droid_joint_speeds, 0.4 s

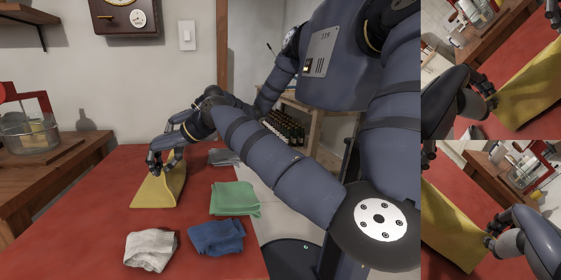R joints 18 25 -33 117 8 -71 31, 535 -115 908, 24 5 -97, 95 20 25, 1, tips 17 43 122, 22 59 125, 4 59 125, -12 53 122, -28 55 109. L joints 31 30 -50 115 9 -71 45, 537 80 907, 23 -5 -97, -94 23 -24, 2, tips 17 -42 121, 21 -59 125, 4 -60 124, -12 -54 121, -28 -56 110. Torso joints 734. Base. Camera 417 548 1161, -1 -94 -35, -100 2 -3

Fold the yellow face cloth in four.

[0.26, -0.13, -0.02, -0.45, 0.19, -0.08, -0.12, 1.00, 0.000, 0.000, 0.000, -0.002, -0.001, 0.002, 0.000, 0.000, 0.000, 0.000, 0.000, 0.000, 0.000, 0.000, 0.000, 0.22, -0.16, 0.00, -0.47, 0.32, -0.01, -0.21, 1.00, 0.000, 0.000, 0.000, -0.002, 0.004, -0.001, 0.000, 0.000, 0.000, 0.000, 0.000, 0.000, 0.000, 0.000, 0.000, 0.000, 0.000, 0.000, 0.000]
